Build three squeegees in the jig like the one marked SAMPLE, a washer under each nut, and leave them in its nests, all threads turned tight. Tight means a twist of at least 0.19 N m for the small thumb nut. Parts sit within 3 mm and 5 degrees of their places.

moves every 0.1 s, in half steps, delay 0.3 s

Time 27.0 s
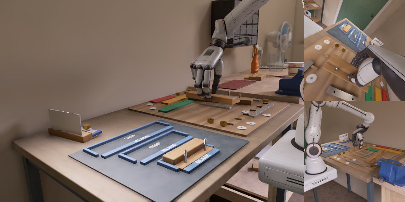C513 R555556506500600500426500433033t521539676i533593678m509593677r486560580l469559572e620453439

R432496401500552500500
R438498407500550500500
R444496413500546502500
R447498424502540502500
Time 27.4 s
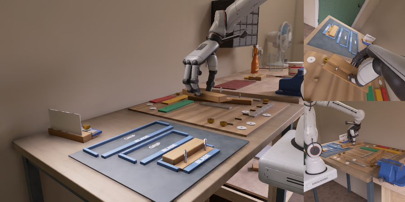C513 R543552488504600498408503461033t521539676i533593678m509594677r486560580l469559572e629452421

R455498432502534502500
R461500440500530502500
R462500442500530502500
R462500442500530502500
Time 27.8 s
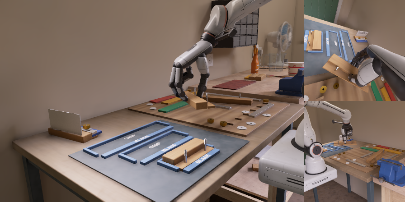C513 R530552471505600498400505493033t521539676i533593678m509594677r486560580l469559572e640454414

R464498444502528500500
R464498446502526500500
R464498446500526500500
R466500446500526500500
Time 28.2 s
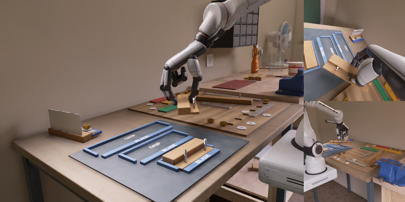C513 R521552459505600496401506516033t521539676i533593678m509594677r486560580l469559572e645454417

R466500446500526500500
R464500444500528500500
R462500442500528498500
R461504440500530498500
